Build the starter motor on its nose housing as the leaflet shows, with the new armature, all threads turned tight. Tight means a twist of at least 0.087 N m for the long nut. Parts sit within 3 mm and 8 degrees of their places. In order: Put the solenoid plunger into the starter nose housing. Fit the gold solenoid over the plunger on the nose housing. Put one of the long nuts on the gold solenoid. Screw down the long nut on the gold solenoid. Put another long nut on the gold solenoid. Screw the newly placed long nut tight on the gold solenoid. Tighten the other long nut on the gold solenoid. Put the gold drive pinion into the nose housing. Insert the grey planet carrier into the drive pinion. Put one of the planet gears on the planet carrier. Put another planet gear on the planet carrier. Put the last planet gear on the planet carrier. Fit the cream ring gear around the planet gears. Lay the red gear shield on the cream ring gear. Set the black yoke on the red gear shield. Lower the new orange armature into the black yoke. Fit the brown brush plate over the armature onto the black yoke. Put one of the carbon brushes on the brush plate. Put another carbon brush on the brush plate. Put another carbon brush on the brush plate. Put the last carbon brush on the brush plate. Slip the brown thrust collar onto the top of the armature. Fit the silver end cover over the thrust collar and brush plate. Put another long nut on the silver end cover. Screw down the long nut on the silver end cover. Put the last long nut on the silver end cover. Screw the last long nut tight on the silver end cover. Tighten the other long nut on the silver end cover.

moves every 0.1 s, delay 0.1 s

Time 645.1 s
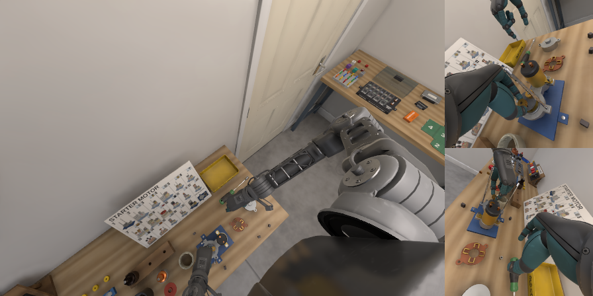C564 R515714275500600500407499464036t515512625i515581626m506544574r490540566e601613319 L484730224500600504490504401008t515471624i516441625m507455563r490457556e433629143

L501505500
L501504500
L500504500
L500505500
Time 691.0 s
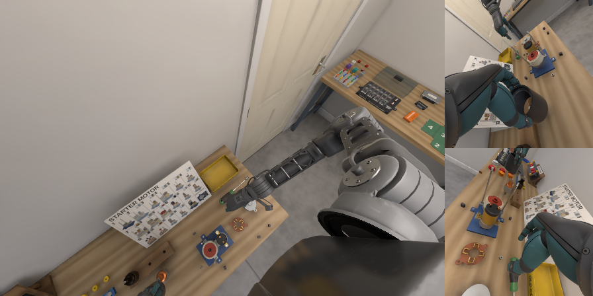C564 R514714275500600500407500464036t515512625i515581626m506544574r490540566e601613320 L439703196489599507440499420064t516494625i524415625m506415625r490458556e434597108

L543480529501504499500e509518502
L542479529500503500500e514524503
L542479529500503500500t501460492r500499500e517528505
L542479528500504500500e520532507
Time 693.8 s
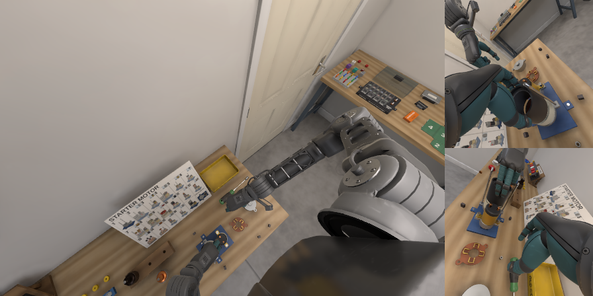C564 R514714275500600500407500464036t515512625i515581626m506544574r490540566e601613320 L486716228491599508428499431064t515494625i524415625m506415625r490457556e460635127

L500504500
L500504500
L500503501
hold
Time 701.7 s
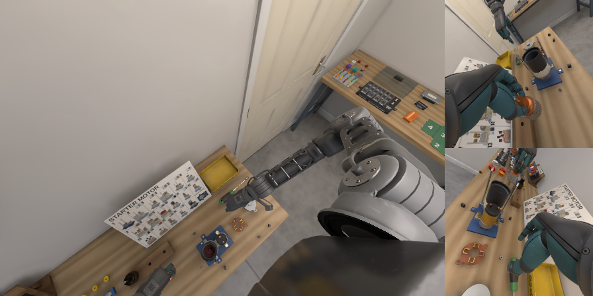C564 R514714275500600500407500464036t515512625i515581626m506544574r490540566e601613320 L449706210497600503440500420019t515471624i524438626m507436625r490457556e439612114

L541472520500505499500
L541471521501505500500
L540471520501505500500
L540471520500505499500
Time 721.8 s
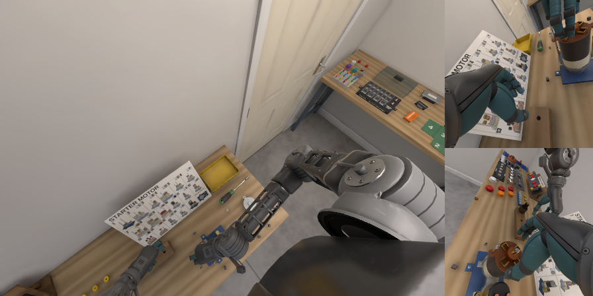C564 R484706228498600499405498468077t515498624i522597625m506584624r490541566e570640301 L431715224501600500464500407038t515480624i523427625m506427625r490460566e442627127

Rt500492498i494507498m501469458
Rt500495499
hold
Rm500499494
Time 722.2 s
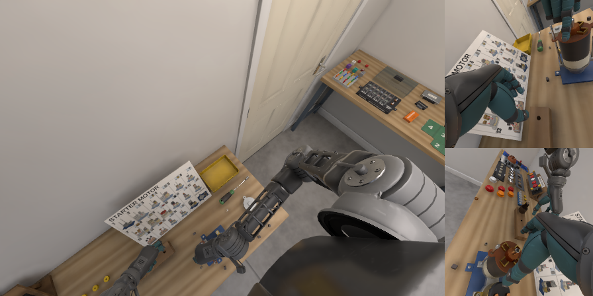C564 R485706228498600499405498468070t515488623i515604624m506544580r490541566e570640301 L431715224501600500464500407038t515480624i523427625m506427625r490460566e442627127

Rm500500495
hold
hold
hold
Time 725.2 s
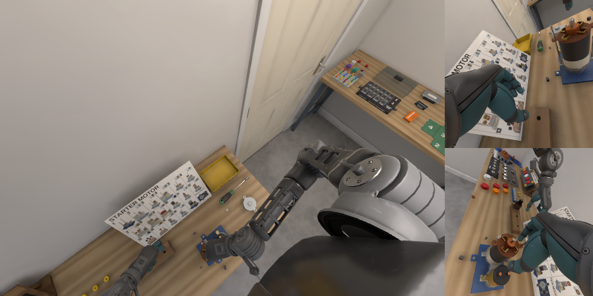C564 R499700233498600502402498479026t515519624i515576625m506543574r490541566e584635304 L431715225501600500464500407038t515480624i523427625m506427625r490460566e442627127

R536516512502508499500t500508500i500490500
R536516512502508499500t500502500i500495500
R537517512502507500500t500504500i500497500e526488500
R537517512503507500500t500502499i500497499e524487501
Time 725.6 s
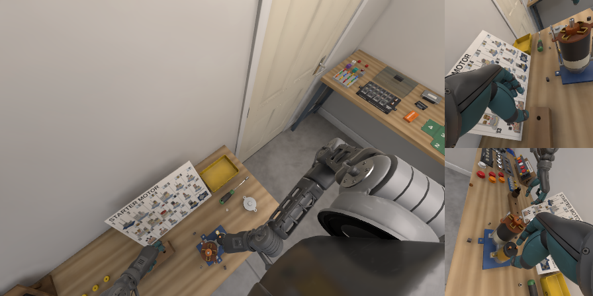C564 R514707239499600505401499489015t515525625i515567626m506543574r490541566e597630304 L431716224501600500464500407038t515480624i523427625m506427625r490460566e442627127

R536516512503507500500t501510497i501489497m500500498r500500499
R536516512502508500500t500503499i500496499m501500500r500499500
R537517512502508500500t501509498i501492498m500500499r500500498
R537516512502508500500t501515496i502487496m500500497r500500497
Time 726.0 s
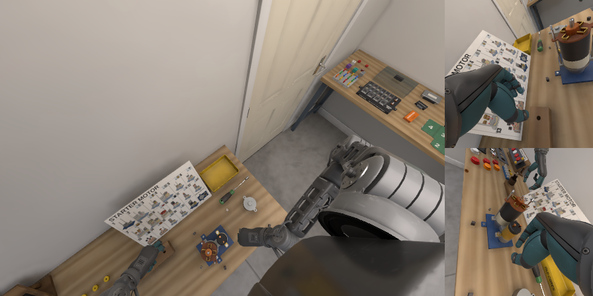C564 R529714244500600508400500501004t516532623i516559624m507543573r490540565e606625303 L431715225501600500464500407038t515480624i523427625m506427625r490460566e442627127

R536516512502507499500t499495502i499505502m500500501r500500501
R536516513502507499500t499490503i498511503
R536516512502507500500e510492499
R537517512502508500500e508493499
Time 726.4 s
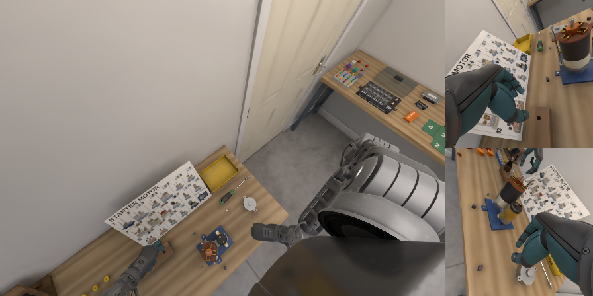C564 R544721249501599511401500511009t515529624i515564625m507543574r490540566e612620302 L431715224501600500464500407038t515480624i523427625m506427625r490460566e442627127

R535517512502508500500t500499500
R534518512502507500500
R530522510502507500500
R524526508502507499500
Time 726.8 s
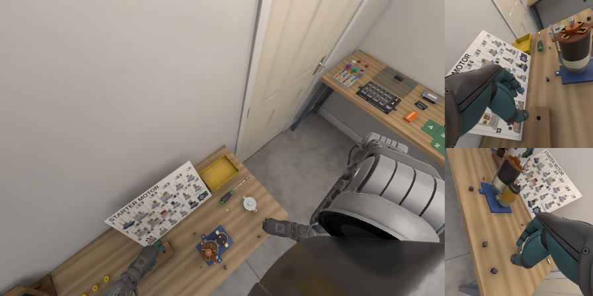C564 R559729254502599513402499522011t515528624i515565625m507543574r490540566e615619301 L431715225501600500464500407038t515480624i523427625m506427625r490460566e442627127

R514526504502505499500
R506524502
R501521500501501500500
R500517500
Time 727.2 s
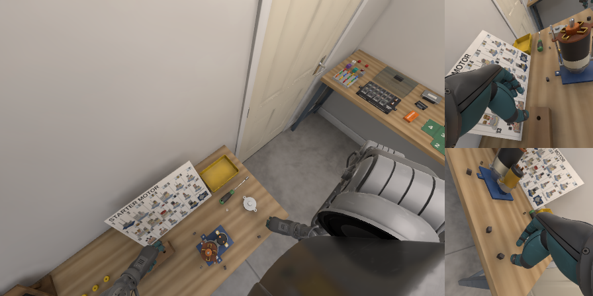C564 R562739255503599515404499526011t515528624i515565625m507543574r490540566e613624296 L431715225501600500464500407038t515480624i523427625m506427625r490460566e442627127

R499510500
hold
R500500500
hold
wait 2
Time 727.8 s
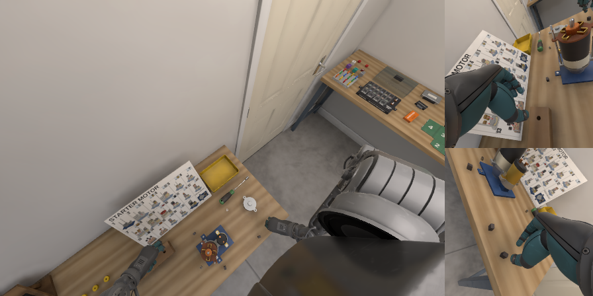C564 R562741255504599515404499527011t515528624i515565625m507543574r490540566e613625295 L431715224501600500464500407038t515480624i523427625m506427625r490460566e442627127

hold
R501500500
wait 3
R499510499
R499520499
R498522499499500500500
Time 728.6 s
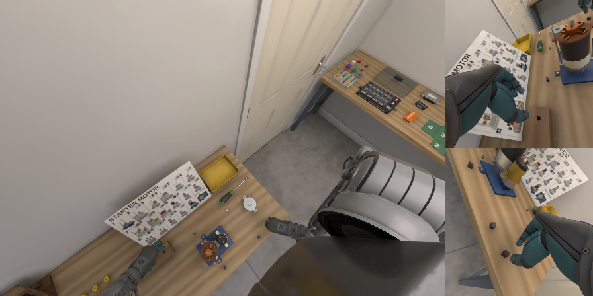C564 R562745255504599515404499527011t515528624i515565625m507543574r490540566e611627292 L431715224501600500464500407038t515480624i523427625m506427625r490460566e442627127

R500518500
R500515501
R500512500
R499507500
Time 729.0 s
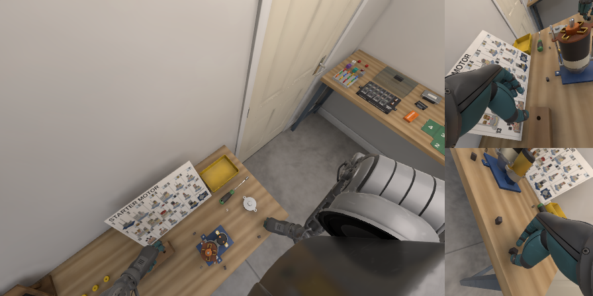C564 R562752255504599514404500527011t515528624i515565625m507543574r490540566e609631289 L431715224501600500464500407038t515480624i523427625m506427625r490460566e442627127

Re496502501
hold
Rt500505500i500496500
hold
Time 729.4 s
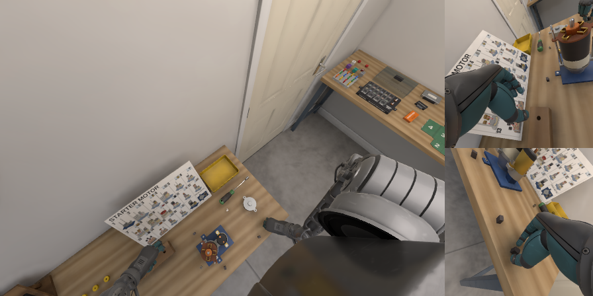C564 R562753255504599514404500527009t515529624i515564625m507543574r490540566e608631290 L431715224501600500464500407038t515480624i523427625m506427625r490460566e442627127

Rt500505500i501495500
Rt500504500i501495500
Rt500504500i501495500
Rt500504500i500495500
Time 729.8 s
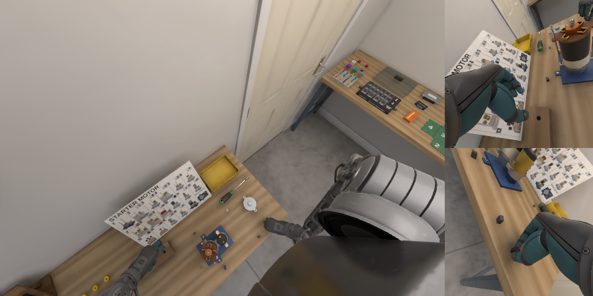C564 R562753255504599514404500527001t515535624i516558626m507543574r490540566e608631290 L431715224501600500464500407038t515480624i523427625m506427625r490460566e442627127

Rt500501499i500498499
Rt501505498i501495498m500500499r500500499
Rt501510496i502491496m500500497r500500497
Rt501511496i502490496
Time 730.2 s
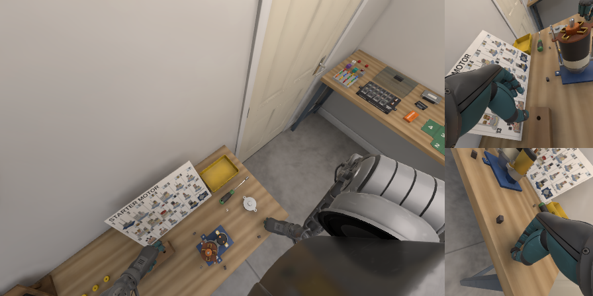C564 R562753255504599514404500527000t515536624i516557625m507543573r490540565e608631290 L431715225501600500464500407038t515480624i523427625m506427625r490460566e442627127

Rm500500497r500500497
Rt501510497m500500497r500500497
Rm500500497r500500497
Rm500500497r500500497
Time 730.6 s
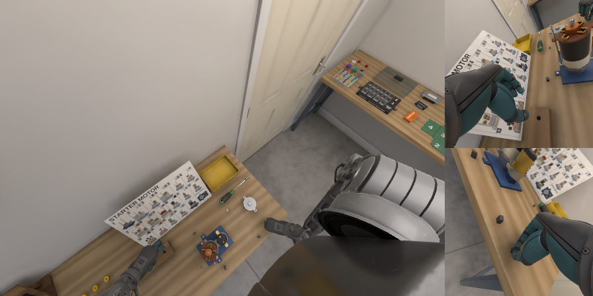C564 R562753255504599514404500527000t515536624i517557625m507544569r490540561e608631290 L431715224501600500464500407038t515480624i523427625m506427625r490460566e442627127

hold
R499498499m500500497r500501497
R494489498
R486479496500499500500m500500497
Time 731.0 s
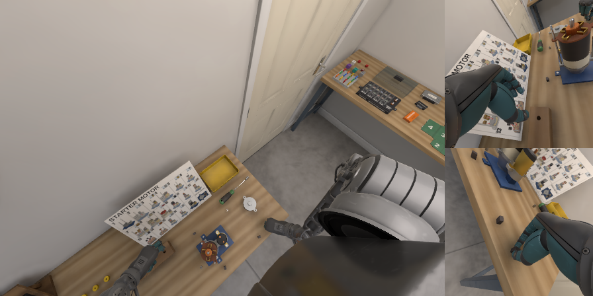C564 R561751255504599514404500527000t515536624i517557625m507544565r490541557e608631290 L431715224501600500464500407038t515480624i523427625m506427625r490460566e442627127

R474473494m500501498r500501499
R463471490500498500500
R456471488
R455471488500498500500m500501499r499501499
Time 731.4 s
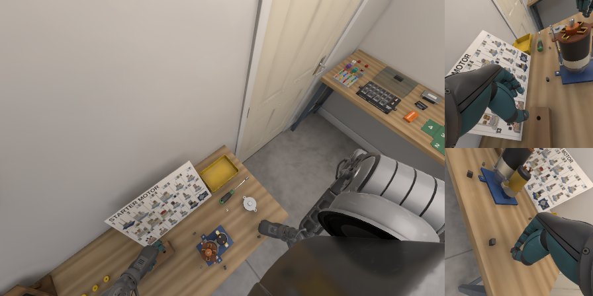C564 R548739251504599514403500524000t515536624i517557625m507545564r490542556e608629293 L431715224501600500464500407038t515480624i523427625m506427625r490460566e442627127

R455471488500498501500e489507502
R456471487500498501500e487509501
R455471487500498501500e486510498
R455471488500498500500e485511496
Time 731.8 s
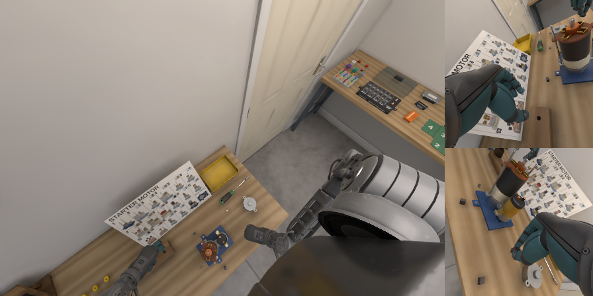C564 R529727246502599514402499522000t515536624i517557625m507546563r489543555e604632293 L431715224501600500464500407038t515480624i523427625m506427625r490460566e442627127

R455471488500498500500e483513495
R456471488e480514493
R455470487500498501500
R455471488500498501500
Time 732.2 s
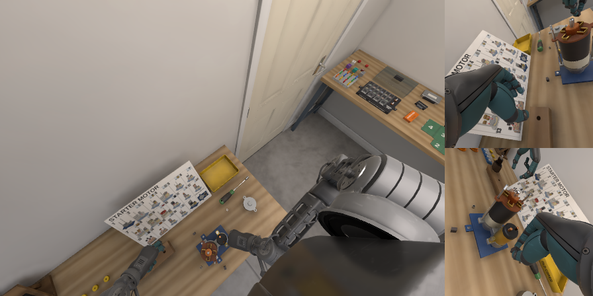C564 R510714241502599514402499519000t515536624i517557625m507546563r489543555e596638290 L431715224501600500464500407038t515480624i523427625m506427625r490460566e442627127

R455471488500498500500
R456472488500498500500
R459477489e469514489
R465485490500499501500
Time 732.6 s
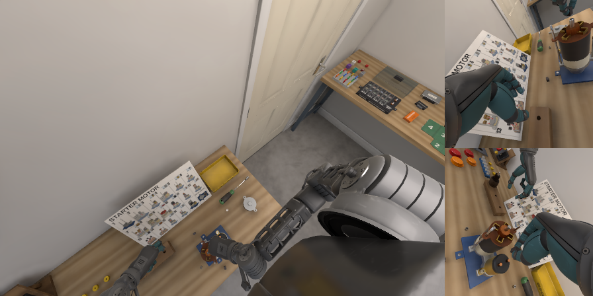C564 R492703236501599515401499516000t515536624i517557625m507546563r489543555e584644285 L431715224501600500464500407038t515480624i523427625m506427625r490460566e442627127

R477499494
R490512497500499500500
R498512500
R500505500
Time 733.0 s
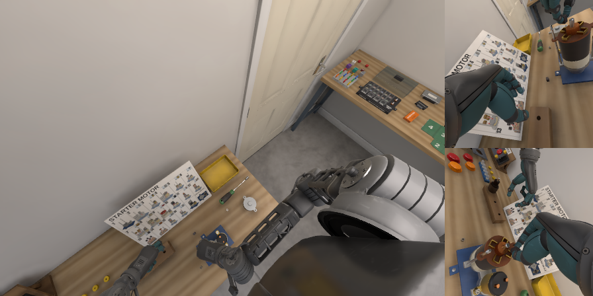C564 R486705234501599515401498515000t515536624i517557625m507546563r489543555e579646283 L431715225501600500464500407038t515480624i523427625m506427625r490460566e442627127

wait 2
R501501500500501500500
R500501500501502501500
R500503500501502501500
R500504500
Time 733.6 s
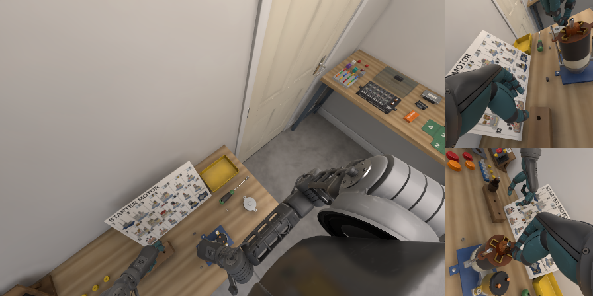C564 R486705234500599515401497517000t515536624i517557625m507546563r489543555e579646282 L431715224501600500464500407038t515480624i523427625m506427625r490460566e442627127

R500505500t502509497
R500506500
R500506500
R500505500
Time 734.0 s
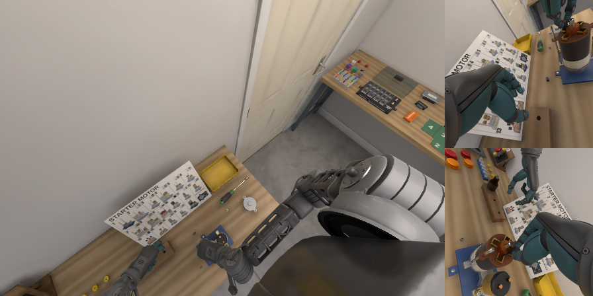C564 R486708234500599515402497517000t516536624i517556625m507546563r489543555e579646281 L431715224501600500464500407038t515480624i523427625m506427625r490460566e442627127

R500504500
R500505500
R500504500
hold
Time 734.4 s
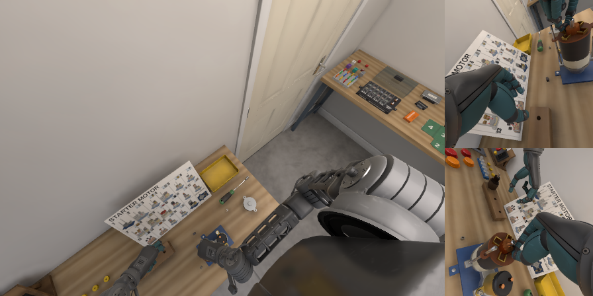C564 R486710234500599515402497517000t516536624i517556625m507546563r489543555e579647281 L431715225501600500464500407038t515480624i523427625m506427625r490460566e442627127

hold
hold
Rt501505499i500495499
Rt500499500i500499500
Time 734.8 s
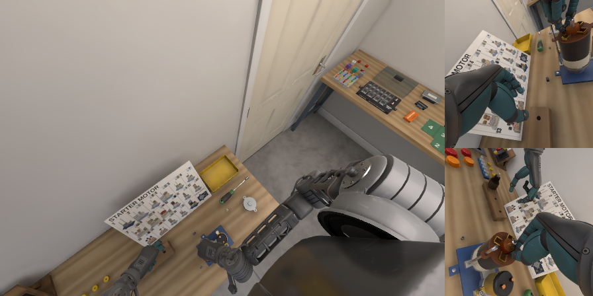C564 R486710234500599515402497517000t516536624i517557625m507546563r489543555e579647281 L431715224501600500464500407038t515480624i523427625m506427625r490460566e442627127

Rt500498500i500502500
Rt500498500
hold
hold
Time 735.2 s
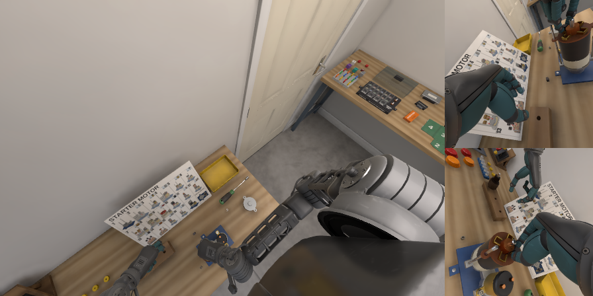C564 R486710234500599515402497517003t516534624i517559625m507545563r489543555e579647281 L431715224501600500464500407038t515480624i523427625m506427625r490460566e442627127

Ri500501500m500500502r500499502
Rt500499500i499502500m500498504r500499505
Ri499502500m500498508r500499506
Rt499499500i499502500m500499504r501499505
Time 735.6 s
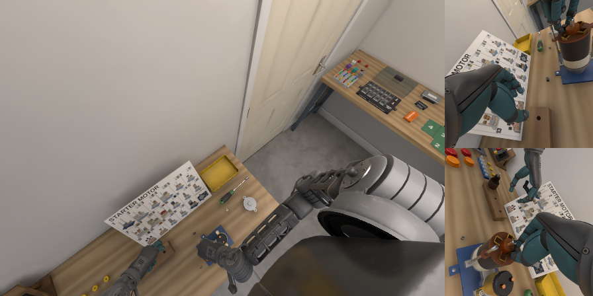C564 R486710234500599515402497517004t516533624i516561625m507543567r489542560e579647281 L431715224501600500464500407038t515480624i523427625m506427625r490460566e442627127

Rm500500502r501499505
R500493500t500499500m499500502r500499504
R500481499500499500500
R504472493501495500500m500500502e501498506
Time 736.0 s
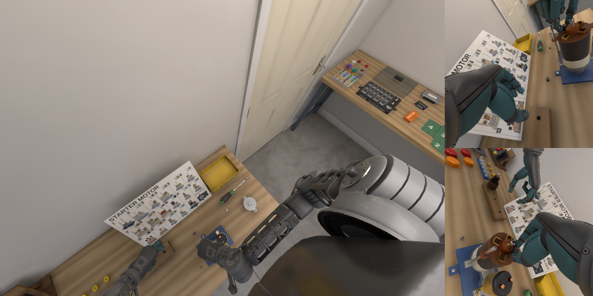C564 R486707234500599516401497517005t515532624i516562625m506543571r490540565e579646281 L431715224501600500464500407038t515480624i523427625m506427625r490460566e442627127

R512470482503489500500m500500502r500500501e501498506
R519476470504484499500t500496500i500503500m500500502
R524486463505482499500m500500502
R526495460505481500500m500500502
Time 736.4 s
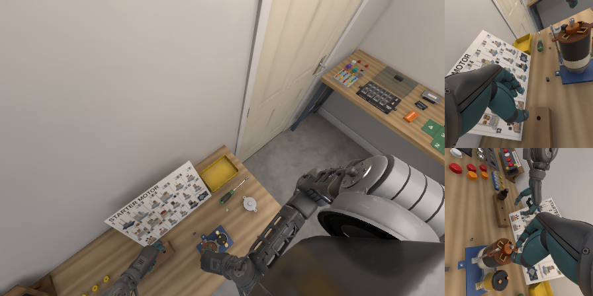C564 R493697223497598521400498496009t515529624i516564625m506543573r490540566e580646282 L431715224501600500464500407038t515480624i523427625m506427625r490460566e442627127

R527501459505481500500
R523513464505482500500e497501495
R517528474504482500500
R509542486503486500500
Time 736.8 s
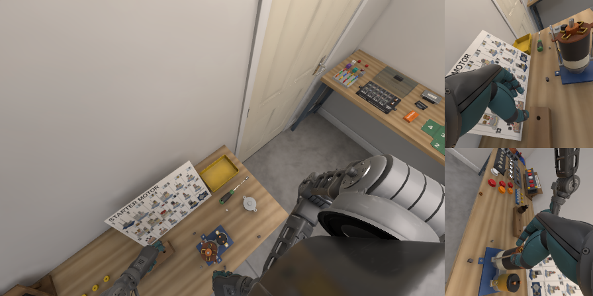C564 R502702209490596526405498470011t515528624i516565625m506543574r490540566e580646280 L431715224501600500464500407038t515480624i523427625m506427625r490460566e442627127

R505550494502493499500
R501552498e491504493
R500553500e489504492
R499550501499500500500
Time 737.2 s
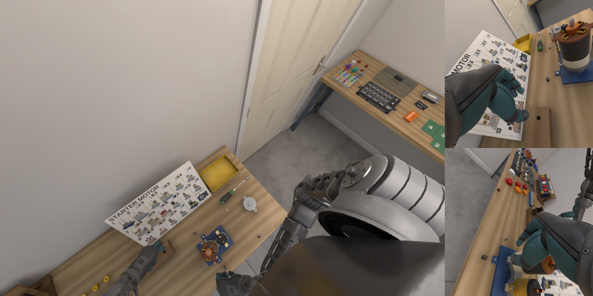C564 R503724207489596528407500464011t515528624i516565625m506543574r490540566e576648277 L431715225501600500464500407038t515480624i523427625m506427625r490460566e442627127

R500544500
R500535500
R500527500
R500518500
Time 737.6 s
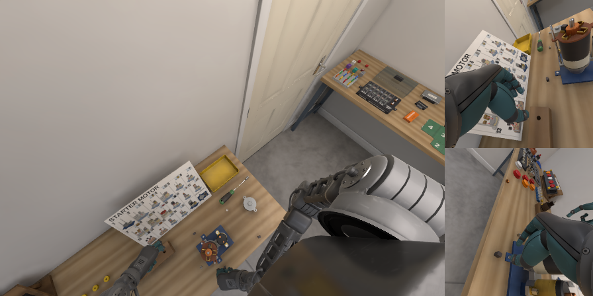C564 R503739207489596527407500464011t515528624i516565625m506543574r490540566e573649272 L431715224501600500464500407038t515480624i523427625m506427625r490460566e442627127

hold
R501502500
hold
hold
R500510500
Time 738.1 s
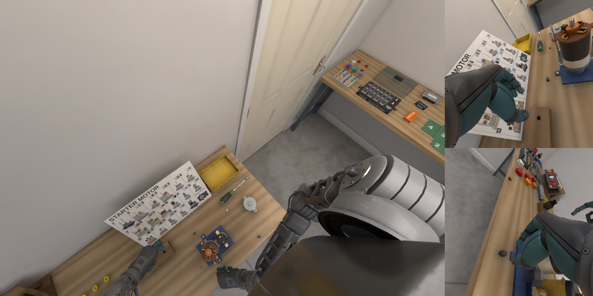C564 R503742207489596527407500464011t515528624i516565625m506543574r490540566e573649271 L431715224501600500464500407038t515480624i523427625m506427625r490460566e442627127

R500519500500499500500
R500521499
R500518500
R500515500
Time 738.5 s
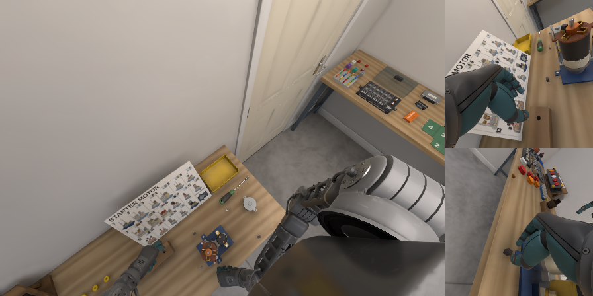C564 R503748207489596527407500463011t515528624i516565625m506543574r490540566e570650267 L431715225501600500464500407038t515480624i523427625m506427625r490460566e442627127

R500512500
R500507500
hold
hold
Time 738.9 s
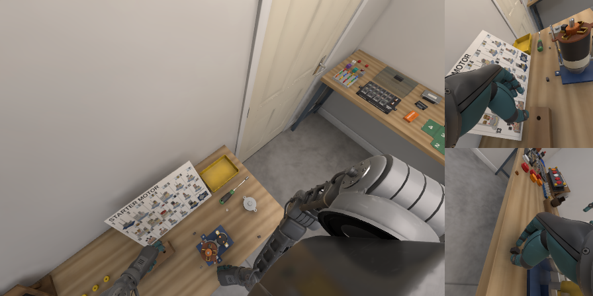C564 R503753207489596527407500463011t515528624i516565625m506543574r490540566e569650265 L431715224501600500464500407038t515480624i523427625m506427625r490460566e442627127

Rt500504500i500496500
hold
Ri500496500
Rt500503500i500496500
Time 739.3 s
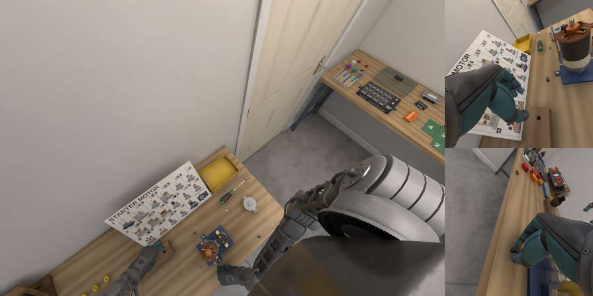C564 R503753207489596526407500463005t515532624i516561625m506543574r490540566e569650265 L431715225501600500464500407038t515480624i523427625m506427625r490460566e442627127

Ri500496500
Rt500503500i501496500
Rt500503500i501496500
Rt499501500i500497500
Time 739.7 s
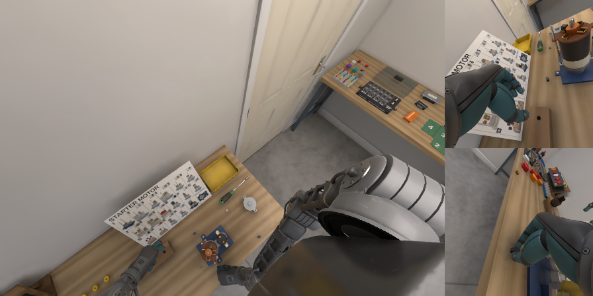C564 R503753207489596526407500463001t515534624i516557626m506543574r490540566e569650265 L431715224501600500464500407038t515480624i523427625m506427625r490460566e442627127

Rt500502499i500496498m500500499r500500499
R500500500t501507498i501493497m500500497r500500497
Rt502511496i502490496
Ri501491497m500500497r500500497
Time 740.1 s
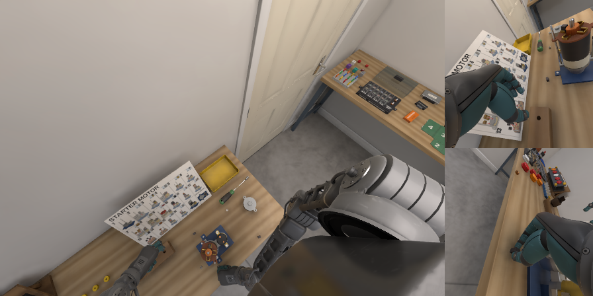C564 R503753207489596527407500463000t515535624i516555625m506543572r490540564e569650265 L431715224501600500464500407038t515480624i523427625m506427625r490460566e442627127

Rt501510497m500500497r500500497
Ri502490497m500500497
Rm500500497r500501497
R500498500m500500497e498500503
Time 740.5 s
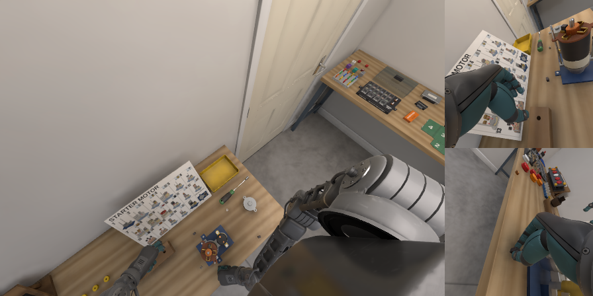C564 R503753207489596527407500463000t515535624i517555625m506543568r490541560e569650265 L431715224501600500464500407038t515480624i523427625m506427625r490460566e442627127

R500487500m500500497r500501497e502499509
R500473500e509498515
R501460499m500500497r500501498e515497519
R500451500e516497521
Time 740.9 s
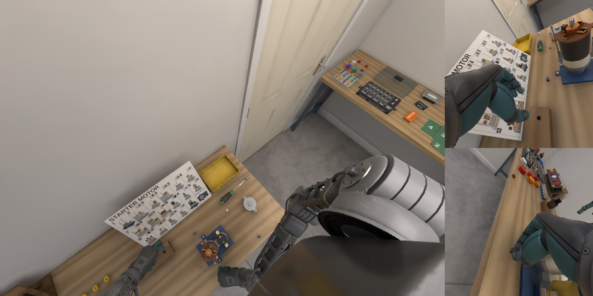C564 R503743207489596526407500463000t515535624i517555625m507544565r490542557e572650271 L431716224501600500464500407038t515480624i523427625m506427625r490460566e442627127

R499447500e514496519
R500446500m500501499r500501499e512495516
R500446500e510495513
R500447500e508496511
